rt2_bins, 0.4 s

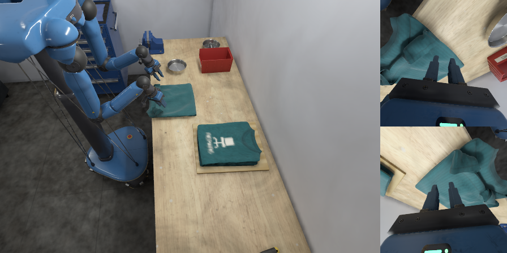R 429 -130 992, 39 9 -92, -76 59 -26, 27. L 431 116 994, 41 -2 -91, 72 62 31, 26. Base. Camera 438 -1027 1991, 11 57 -81, 99 -15 3

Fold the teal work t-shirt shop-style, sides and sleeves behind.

0 125 129 125 155 118 97 183 123 129 126 104 112 173 184 128 128 128
